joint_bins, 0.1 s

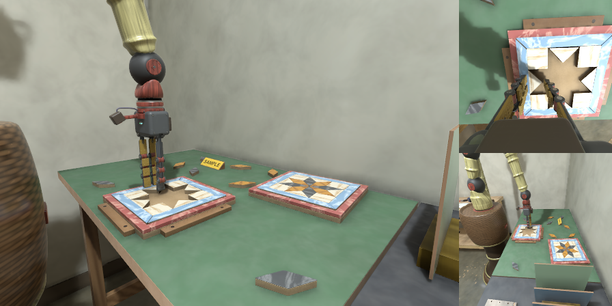R joints 0 12 44 110 0 15 -4, 433 -2 863, 0 0 -100, 7 -100 0, 39. Torso joints 288. Camera 206 -588 1059, 62 76 -20, 78 -63 0

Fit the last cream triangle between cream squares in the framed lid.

128 128 128 128 128 128 128 86 128
